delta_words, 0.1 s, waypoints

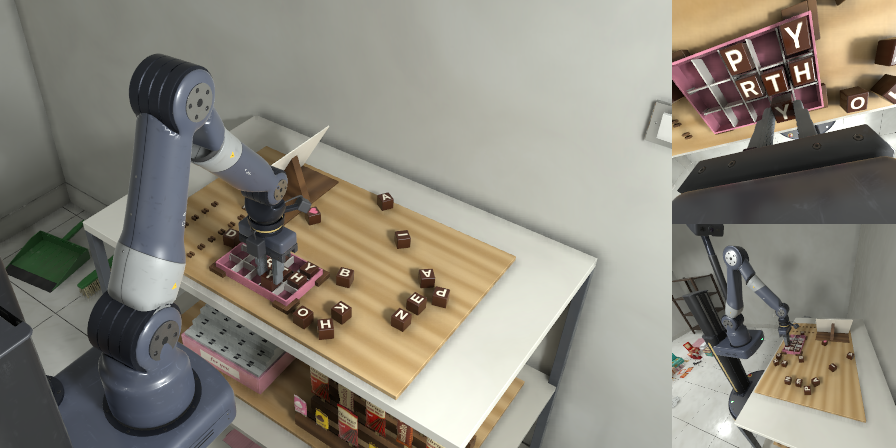R -131 1021 1092, 0 100 0, 80 1 -60, 29. Base. Camera 1085, 0 63 77, 100 0 0

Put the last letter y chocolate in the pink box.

R down 8 tipaway 0 close 2 B500500500
